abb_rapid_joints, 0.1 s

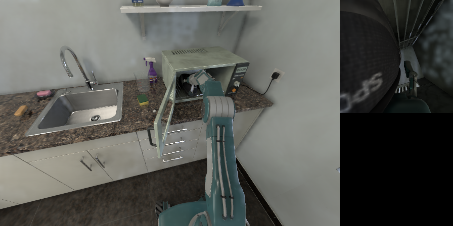R joints 9 52 52 44 31 -35, 836 -60 1032, 79 23 -57, -8 96 28, 34. Base. Head -6 43. Camera 25 146 1488, 73 -7 -68, -10 -100 0
MoveAbsJ [9.2,52.2,52.4,44.0,30.8,-35.1], vmax, fine, tool0;
g_MoveTo 33.6;
Set_base [0.0,0.0,0.0];
Set_head [-5.7,42.9];

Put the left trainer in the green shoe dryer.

MoveAbsJ [9.3,51.4,53.6,44.6,30.6,-35.8], vmax, fine, tool0;
Set_base [0.0,-0.2,0.0];
